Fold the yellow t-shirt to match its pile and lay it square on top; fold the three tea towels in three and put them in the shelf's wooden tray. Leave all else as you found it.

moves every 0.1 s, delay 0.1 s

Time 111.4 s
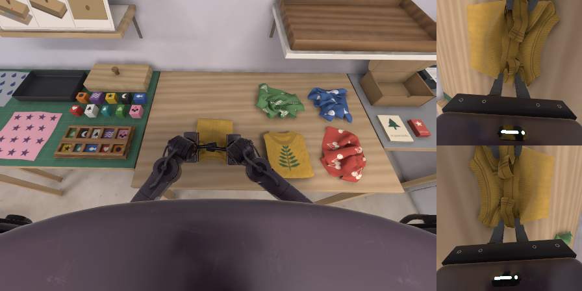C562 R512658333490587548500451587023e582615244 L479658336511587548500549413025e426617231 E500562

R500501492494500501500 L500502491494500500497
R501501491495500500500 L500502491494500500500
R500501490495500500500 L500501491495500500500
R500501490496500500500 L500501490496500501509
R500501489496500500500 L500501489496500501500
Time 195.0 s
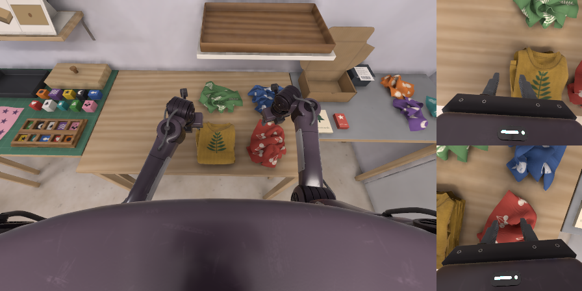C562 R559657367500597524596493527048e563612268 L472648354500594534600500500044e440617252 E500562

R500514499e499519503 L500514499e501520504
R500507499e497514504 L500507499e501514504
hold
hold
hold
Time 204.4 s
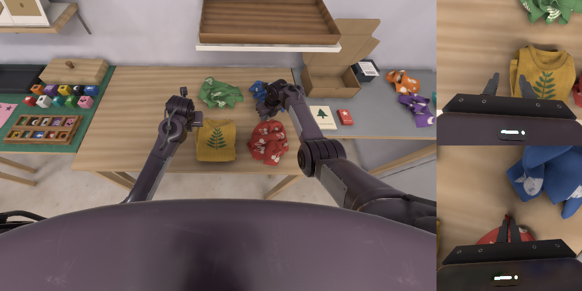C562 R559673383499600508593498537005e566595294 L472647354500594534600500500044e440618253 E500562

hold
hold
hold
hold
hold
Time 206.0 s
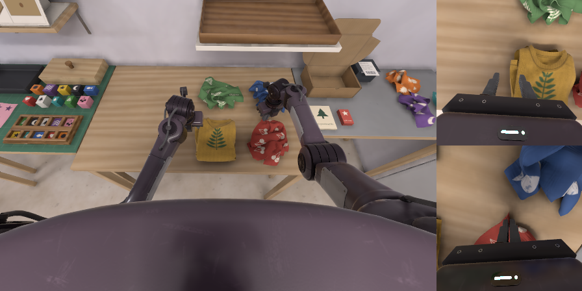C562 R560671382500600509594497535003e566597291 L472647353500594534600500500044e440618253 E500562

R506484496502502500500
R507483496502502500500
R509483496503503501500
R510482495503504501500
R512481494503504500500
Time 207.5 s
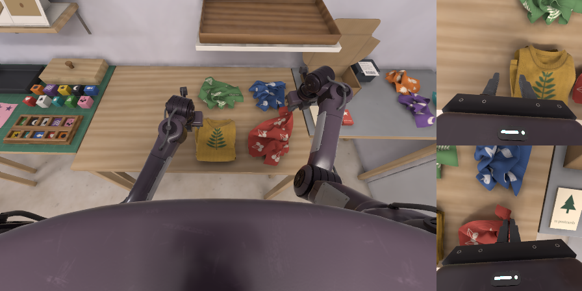C562 R582644375500597525598496517003e565607279 L472647354500594534600500500044e439618253 E500562

R506493497
hold
hold
R500499499
hold
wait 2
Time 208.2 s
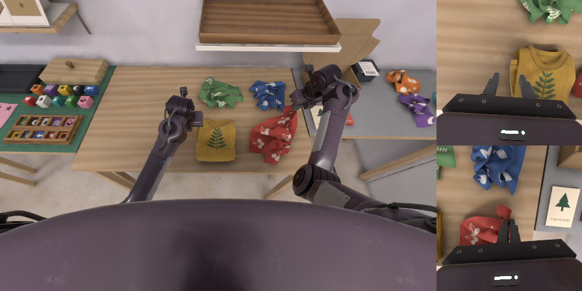C562 R585642374500597526599496516003e565607280 L472647354500594534600500500044e439618253 E500562

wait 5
Le505499504
Le506499506
Le507498508
Le509498511
Le510497514
Le511496518
Le513495522
Le514494527
Le514493531
Le516491537
L502500495500501501500
L508499492500503501500e515494526
L515496493500506501500e516496517
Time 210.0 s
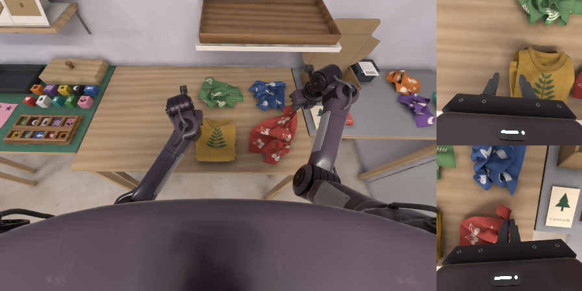C562 R585642374500597526599496516003e565607279 L473646354501594534600499499044e442616259 E500562

L519495496500508501500e514498509
L520495497500508501500e514500506
L522495497500508500500e514500505
L525495496500509500500e515500505
L527496495500511500500e514499505
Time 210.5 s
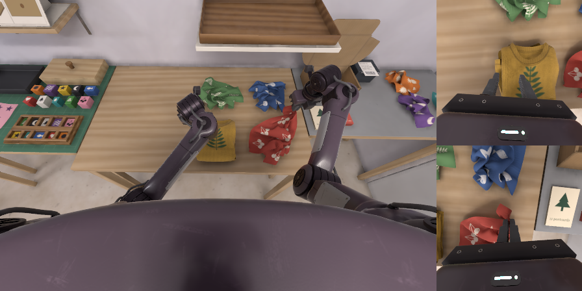C562 R585642374500597526599496516003e565607279 L484645353506594534599500483044e448615264 E500562

L529496495500511500500e514497504
L531497494500511500500e512495505
Re504497502 L533497493500512500500e510495508
L534498493500513500500e515501487
L535499493500513499500e511504478
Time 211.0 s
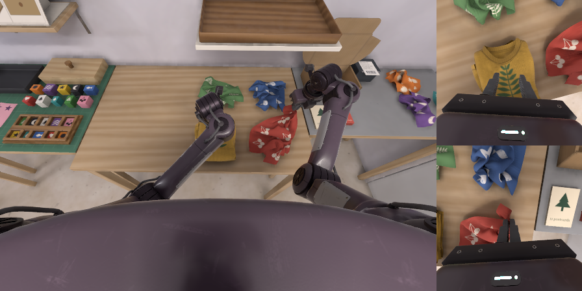C562 R585642374500597526599495516003e564607280 L502643350511594531593501462044e454613267 E500562

L537500491499512499500e509503484
L499499499500500500500e500501498
Le500498505
hold
hold
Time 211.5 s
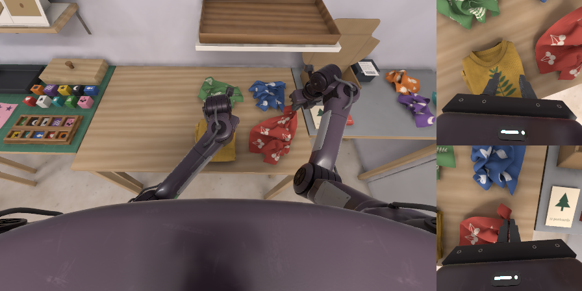C562 R584642374500597526599496516003e565606280 L508643349514594530589501455044e456614263 E500562

L499499498
hold
hold
hold
R498498499 B500499500
R497498499 B500498500
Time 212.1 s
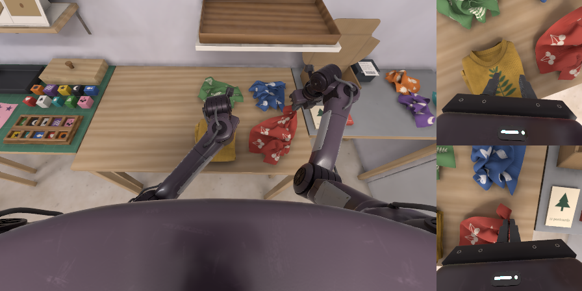C562 R584642374500597526599496516003e565606280 L508643349514594530589501455044e456614263 E500562

R495498499 B500496500
R494499499 B500494500
R493499499 B500492500
R491499498 B500491500
R489499498 B500490500
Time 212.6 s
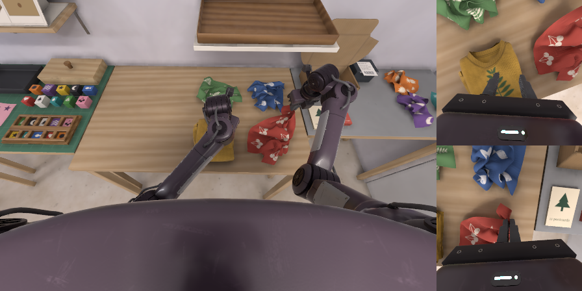C562 R582642375500597526599496516003e564607280 L508643349514594530589501455044e456614263 E500562

R488499499 B500489500
R487499499 B500488500
R486499499 B500487500
R486499498 B500486500
R485499498 B500485501
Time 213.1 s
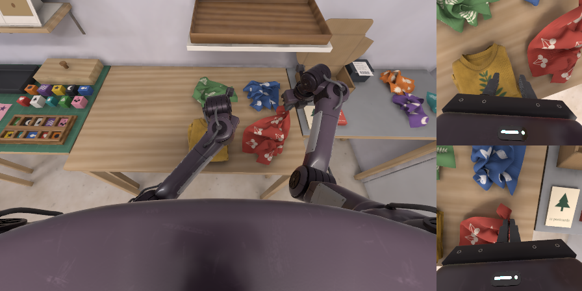C562 R576642374500597526599496516003e562608279 L508643349514594530589501455044e456614263 E500562

R484499499 B500484501
R484498499 B500484500
R484498499 B500484500
R484499499 B500484500
R483499499 B500484500
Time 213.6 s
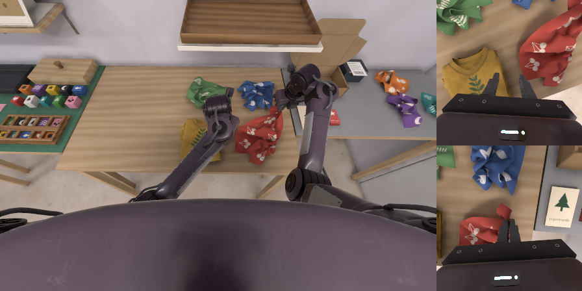C562 R568642374500597526599496516003e559608278 L508643349514594530589501455044e456614263 E500562

R484499499 B500484500
R484499499 B500485500
R485499499 B500485500
R486499498 B500486500
R487499498 B500487500
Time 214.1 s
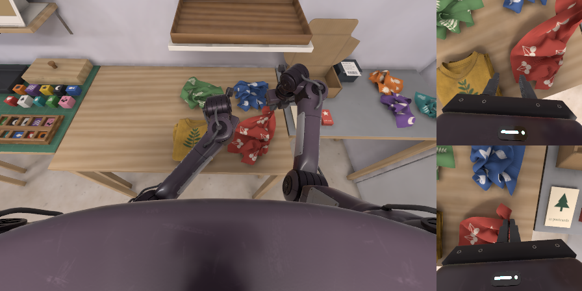C562 R559642374500597526599496516003e557609277 L508643349514594530589501455044e456614263 E500562

R487499499 B500488500
R488498500 B500489500
R490498499 B500491500
R492499499 B500492500
R493499499 B500493500
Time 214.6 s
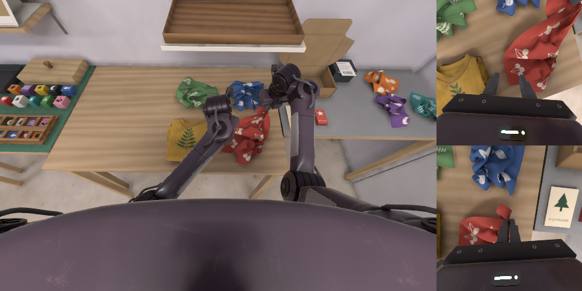C562 R553642374500597526599496516003e556609277 L508643349514594530589501455044e456614263 E500562

R494498499 B500495500
B500497500
R497499499
hold
hold
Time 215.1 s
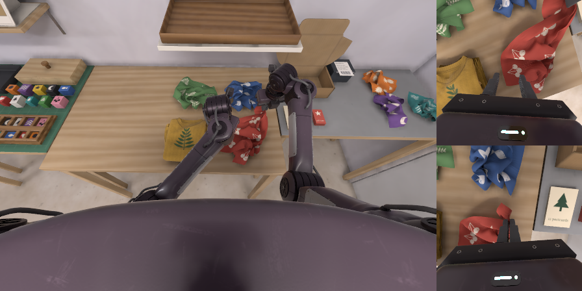C562 R551642374500597526599496516003e555609277 L508643349514594530589501455044e456614263 E500562

hold
hold
hold
hold
Le500501498
hold
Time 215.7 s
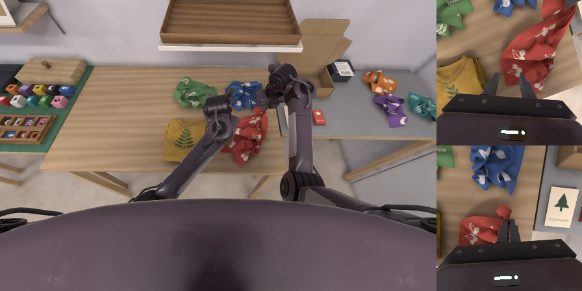C562 R551642374500597526599496516003e556609277 L508643349514594530589501455044e456614263 E500562

Le498502495
hold
Le498502495
hold
L499501498500501500500
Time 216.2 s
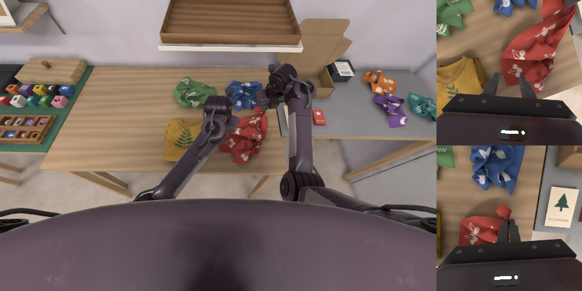C562 R551642374500597526599496516003e556609277 L508643349514594530589501455044e454615260 E500562

L499504497499503500500
L499508495499504501500
L499511493499506501500
L498513492498507501500
L498514492498508501500
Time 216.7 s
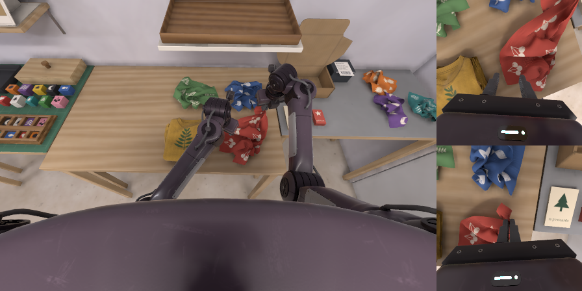C562 R551642374500597526599496516003e556609277 L508647347515595528587501450044e454616258 E500562

L498515492498508502500
L498515492498508502500
L498515492497509501500
L498515491497509501500
L498515492498508501500
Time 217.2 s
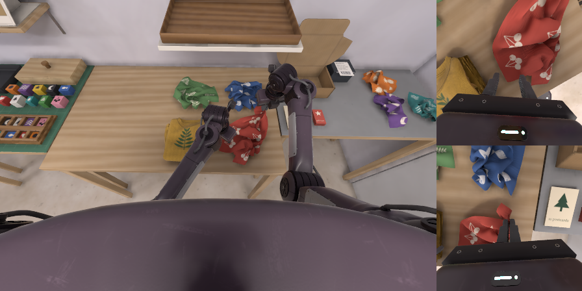C562 R551642374500597526599496516003e556609277 L507655344516597520577501437044e456617253 E500562

L498514492498507502500
L498512493498506502500
L498510494499506501500
L499508495499505500500
L499504497
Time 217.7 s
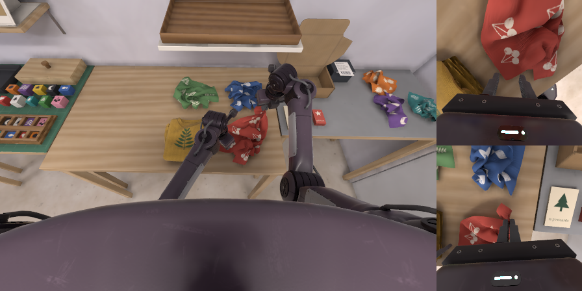C562 R551642374500597526599496516003e556609277 L506663340515598515568500427044e457617251 E500562

hold
hold
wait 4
L500502500
L500505500
L500507501500501500500
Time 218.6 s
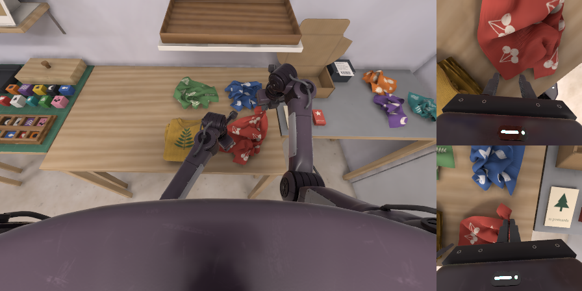C562 R551642375500597526599496516003e556609277 L506665340516598514567500425044e458617251 E500562

L500508501e499499505
L501509501500501500500
L500510501500501500500
L500509501500501500500
L500508501501502500500
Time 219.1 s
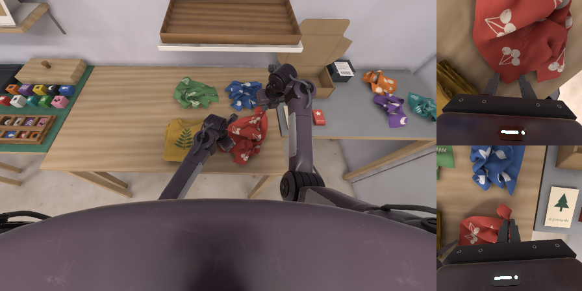C562 R551642375500597526599496516003e556609277 L507670341516598513565500424044e458617252 E500562

L500507501
L500506501
hold
L499500499
hold
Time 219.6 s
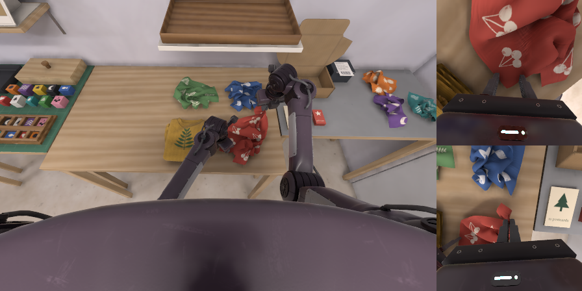C562 R551642375500597526599496516003e556609277 L507673342516598514564500423044e458617253 E500562

hold
L499500499500500500497
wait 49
L499500499500500500496
hold
hold
hold
hold
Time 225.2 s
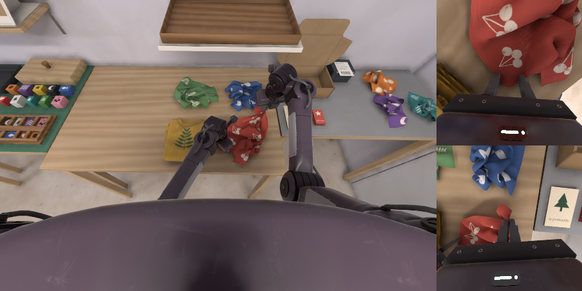C562 R551642375500597526599496516003e556609277 L507673342516598513564500423040e458617253 E500562

hold
L500500499500500500497
L500500499500500500497
L500500499500500500497
hold
hold
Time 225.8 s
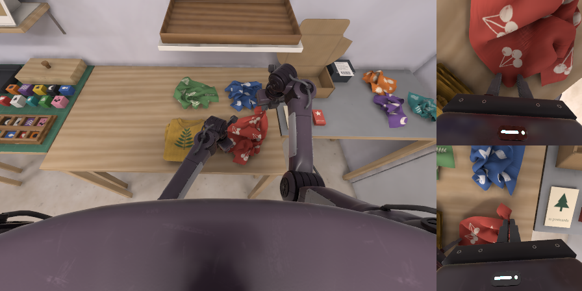C562 R551642375500597526599496516003e556609277 L507673342516598513564500423034e458617253 E500562

L499500499500500500496
hold
hold
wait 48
L499500499501500500496
hold
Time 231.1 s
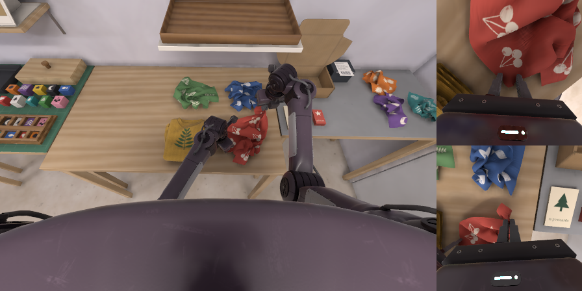C562 R551642375500597526599496516003e556609277 L507673342516598513564500423030e458617253 E500562

L499500499500500500500
hold
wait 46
L500500500500500500496
hold
hold
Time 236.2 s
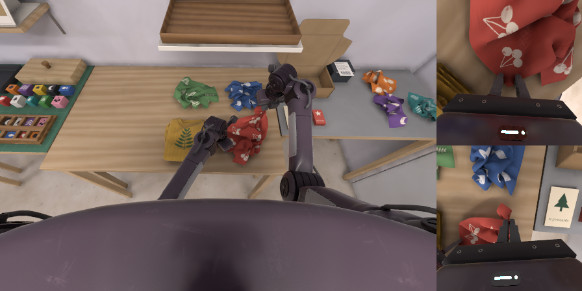C562 R551642375500597526599496516003e556609277 L507673342516598513564500423026e458617253 E500562

hold
L499500499501500500497
hold
L499500499500500500497
hold
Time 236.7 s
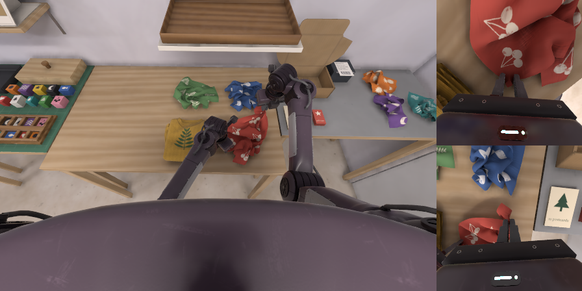C562 R551642375500597526599496516003e556609277 L507673342516598514564500423019e458617253 E500562

hold
L500500499500500500497
hold
hold
L499500499500500500497
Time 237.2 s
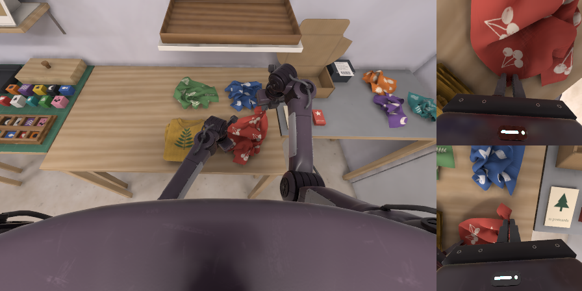C562 R551642375500597526599496516003e556609277 L507673342516598513564500423013e458617253 E500562

hold
hold
hold
L500500499500500500497
hold
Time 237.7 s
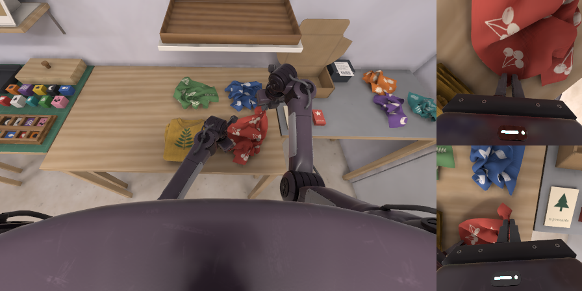C562 R551642375500597526599496516003e556609277 L507673342516598513564500423010e458617253 E500562

L499500499501500500504
hold
hold
L500500499500500500497
L500500499500500500497
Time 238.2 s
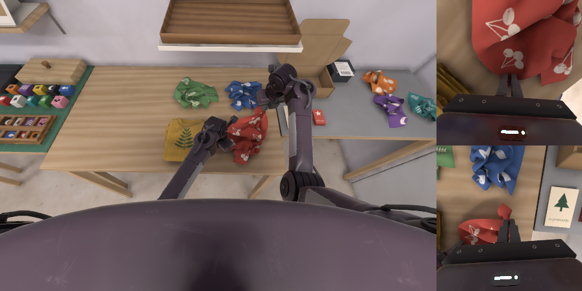C562 R551642375500597526599496516003e556609277 L507673342516598514564500423008e458617253 E500562

hold
hold
L499500499500500500505
hold
L499500499500500500495
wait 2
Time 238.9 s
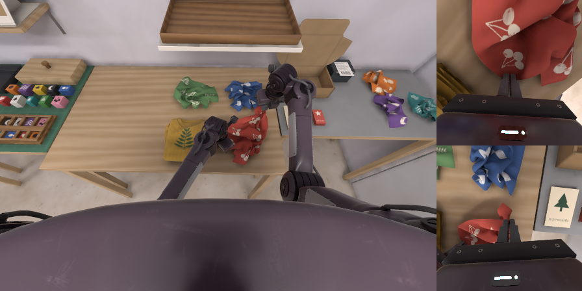C562 R551642375500597526599496516003e556609277 L507673342516598513564500423003e458617253 E500562

hold
hold
hold
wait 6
R501499495500502500500 L499498499501502500500
R504500490500504501500 L498495498501504501500
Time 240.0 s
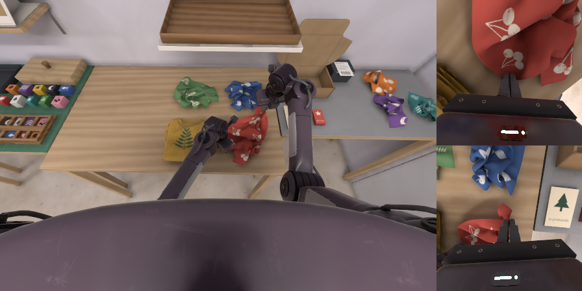C562 R551642374500597526599496516003e556609277 L507673342516598513564500423002e458617253 E500562

R505500487500505501500 L497492498502505502500
R506500485500505501500 L497491498503505502500
R506501484500506502500 L497492497503506502500
R506503483500507502500 L497491497502507503500
R507503483500508502500 L496491498502508503500
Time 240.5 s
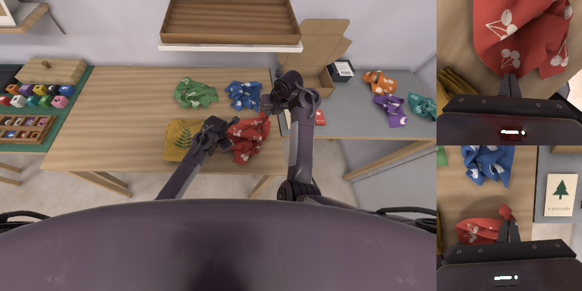C562 R554643367500597526600499506003e554612271 L506670341513598516555506417002e455617252 E500562

R508503482500508502500 L496491499503509503500
R507504481500508502500 L496491498503511503500
R506505481500508502500 L495491498502512503500
R506505482500509502500 L495492498502512503500
R507506482499511502500 L495491498502512503500
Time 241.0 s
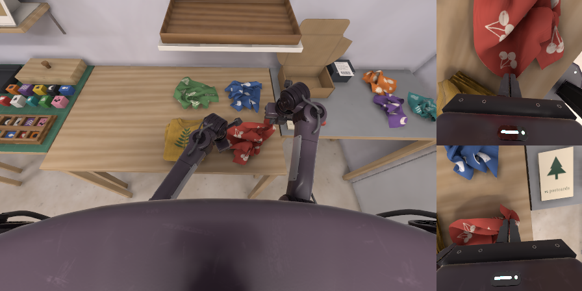C562 R559646358500597526600503491003e552616262 L504665340511598518538513408002e452618253 E500562

R506507482498511502500 L495492498502513503500
R505508483498510502500 L496493498502512503500
R504508484498510502500 L496494498502511503500
R504508484499510502500 L495494499502511503500
R503508486499509502500 L495494499502510502500
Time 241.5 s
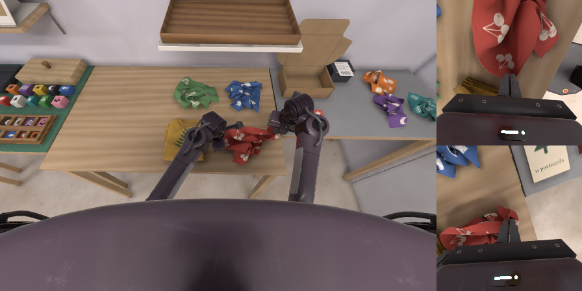C562 R562650349501597523595506471003e551618253 L502661340509598519515518403002e450618252 E500562

R503507487499508502500 L496495499502509502500
R502506489499507502500 L496496499501508502500
R502506491499506502500 L497497499501506502500
R501503494 L499498499501503501500
L499499499
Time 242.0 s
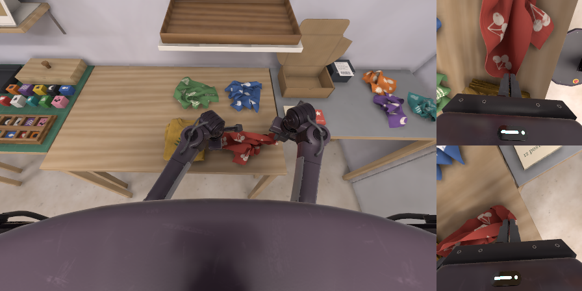C562 R564654343500598521590509458003e551619247 L500659340508598520500520402002e449618252 E500562

R499499499
hold
hold
B498500500
B489500500
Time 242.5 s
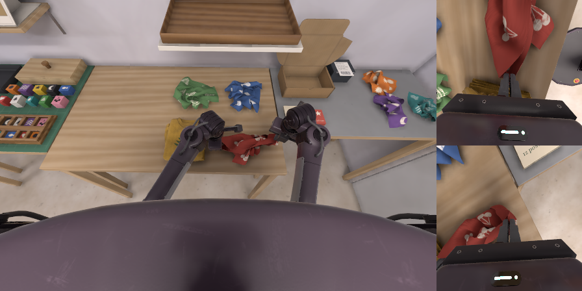C562 R564654343500598521590509458003e551619247 L500659340509597521500521402002e449618252 E500562

B476500500
B462500500
B451500499
B444500499
B441500499
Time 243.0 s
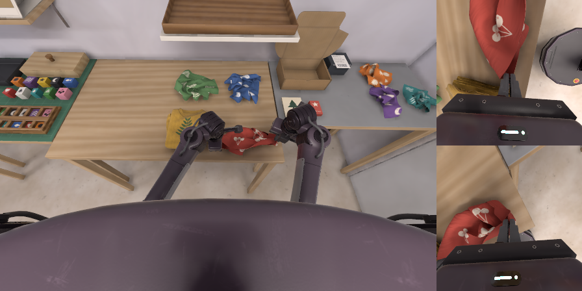C562 R564654342500598521590509458003e550619249 L500659338509597521500521402002e448618254 E500562

B441500500
B444500500
B452500500
B462500499
B474500499
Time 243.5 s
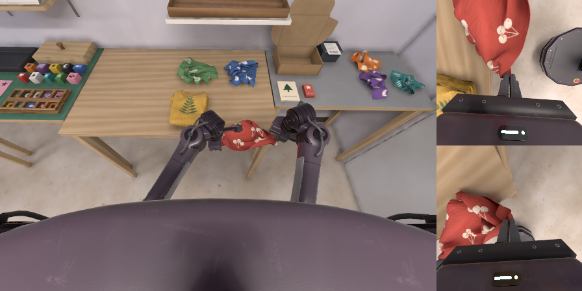C562 R564654344500598521590509458003e551619251 L500659340508597521500521402002e449618256 E500562

B487500500
hold
hold
hold
hold
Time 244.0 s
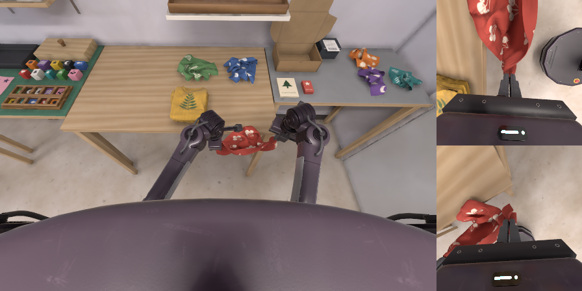C562 R564654343500598520590509458003e551619247 L500660340509598520500520402002e449618252 E500562

hold
hold
hold
hold
hold
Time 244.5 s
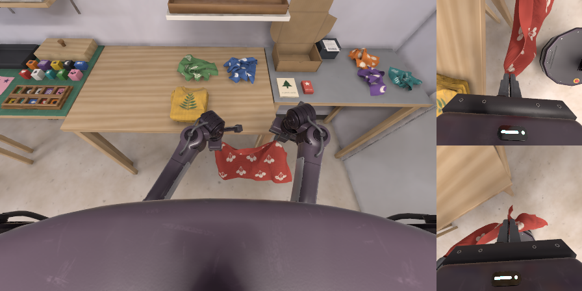C562 R564654343500598521590509458003e551619247 L500659340509597521500521402002e449618252 E500562

hold
hold
hold
hold
hold
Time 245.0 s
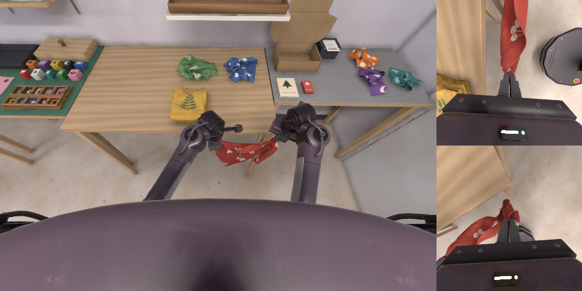C562 R564654343500598521590509458003e551619247 L500659340509597521500521402002e449618252 E500562

hold
hold
hold
hold
hold
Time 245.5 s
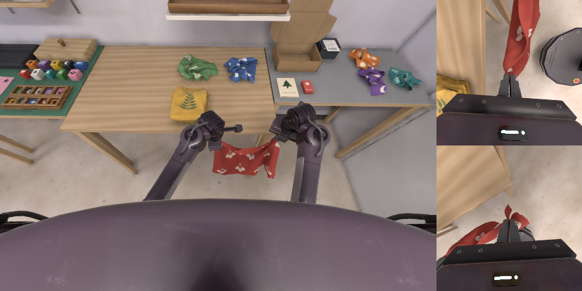C562 R564654343500598521590509458003e551619247 L500659340509597521500521402002e449618252 E500562

R496500499500501500500 L494499499500503501500
R492501498500503501500 L489499499500506502500
R489501498500504501500 L486500500501507502500
R487501498500504501500 L484500500501508503500
R486501498500505501500 L482499499500510503500
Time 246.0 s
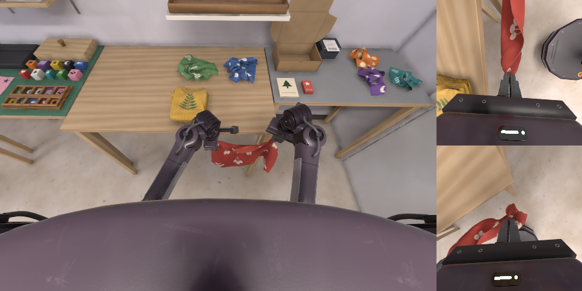C562 R560655343500598520589510454003e551619246 L495659340508598521491521403002e448618251 E500562

R485502498501506501500 L480499500500510504500
R485502498501506501500 L479500500501511504500
R484502498500506502500 L478499500501512504500
R483502498500506502500 L478499500501512504500
R483503498500506501500 L478500500500511504500
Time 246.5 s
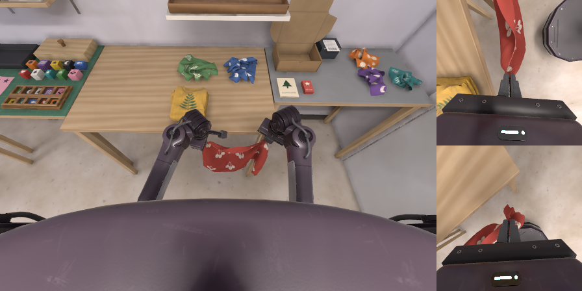C562 R552656342500598521583512445003e554619244 L484659340505598520469521407002e447619249 E500562

R484503498500506501500 L478500500500511504500
R484502498500506502500 L479499501501512504500
R484502498500505502500 L479499501501511504500
R484502498500505501500 L480499500500510504500
R486502498500505501500 L482499500500510503500
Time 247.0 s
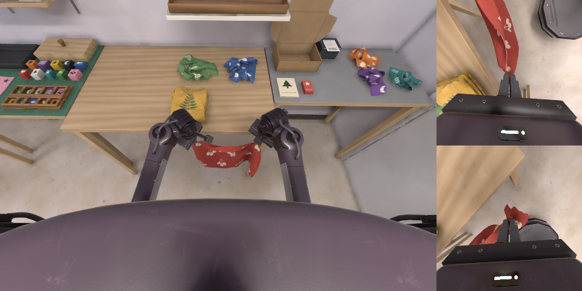C562 R543658341500598520576514437003e556619243 L473659341502598520449518416002e445619248 E500562

R488501498500505501500 L484499500501509503500
R490501498500504501500 L486499499501508503500
R492501499501503501500 L488500499500506502500
R495500499 L493500499500504501500
hold
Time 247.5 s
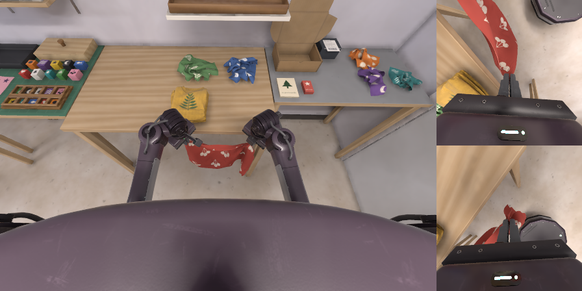C562 R537659341500598521571515431003e558619243 L465659341500598521436516425002e445619247 E500562

R500499499500500500500
hold
hold
hold
L501499499
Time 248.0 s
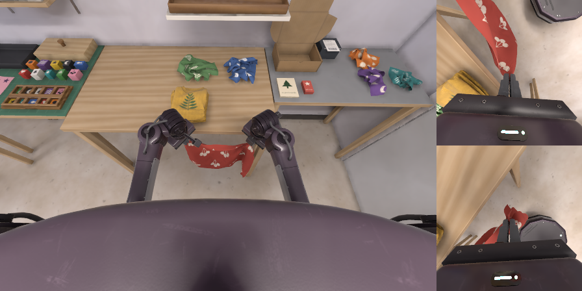C562 R537659341500598521571515431003e558619243 L465659341500598521435516425002e445619247 E500562

R501499500
L501499500
hold
hold
hold
